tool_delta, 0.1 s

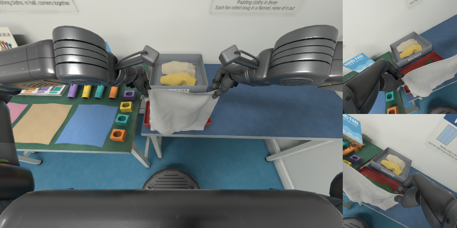R 147 302 281, -21 98 0, 0 0 100, 0, tips 16 36 125, 24 48 125, 7 49 127, -10 43 56, -22 42 51. L -84 303 281, 21 98 0, 0 0 -100, 0, tips 15 -44 125, 25 -48 125, 6 -49 125, -10 -43 56, -22 -42 51. Base. Head 0 55. Camera 1378, 0 84 54, 100 0 0

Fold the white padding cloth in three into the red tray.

R500500500t505543477i494483491m496479486r500500500l500500500 L499499500500500500500t506461477i492518491m498517489r500500500l500500500 B500500500 E500499
